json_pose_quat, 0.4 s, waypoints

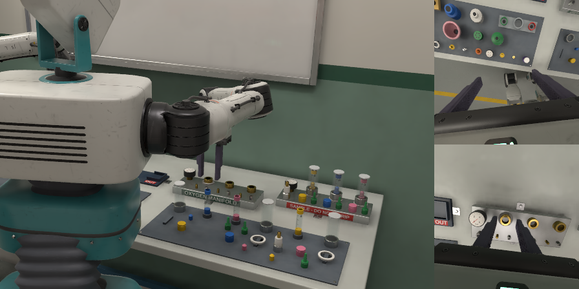R 596 -236 818, 0 0 -100, -31 -95 0, 48. L 366 142 1007, 0 0 -100, 0 -100 0, 128. Base. Camera -821 -373 1435, 94 8 -34, 9 -100 3
{"right": {"position": [0.596, -0.236, 0.818], "rotation": [0.000, 0.987, -0.158, 0.002], "gripper": 0.048}, "left": {"position": [0.366, 0.142, 1.007], "rotation": [0.000, 1.000, 0.000, 0.000], "gripper": 0.128}, "base": [0.000, 0.000, 0.000]}

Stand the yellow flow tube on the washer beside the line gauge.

{"right": {"position": [0.497, -0.335, 0.861], "rotation": [-0.001, 0.979, -0.202, 0.000], "gripper": 0.038}, "left": {"position": [0.366, 0.141, 1.008]}}
